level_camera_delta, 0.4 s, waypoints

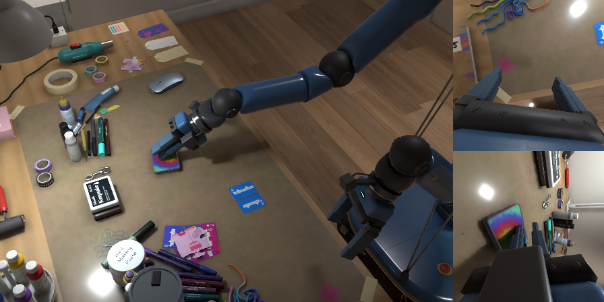R -190 904 903, -80 56 -20, -54 -83 -13, 16. L 227 845 594, -47 86 -18, -10 15 98, 94. Camera 944, -1 71 71, 100 1 0

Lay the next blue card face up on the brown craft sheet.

R503504501 L500500500
